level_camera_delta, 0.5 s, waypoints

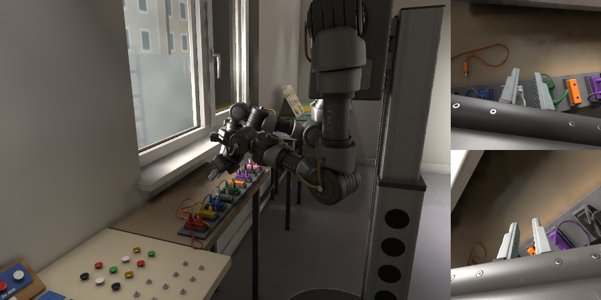R -13 391 1257, -31 95 3, 79 24 56, 22. L -47 392 1050, -48 74 47, 66 -5 75, 22. Base. Camera 1235, -1 27 96, 100 2 0

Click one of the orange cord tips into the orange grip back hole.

R501500499 L417498471469487462500 B500500500
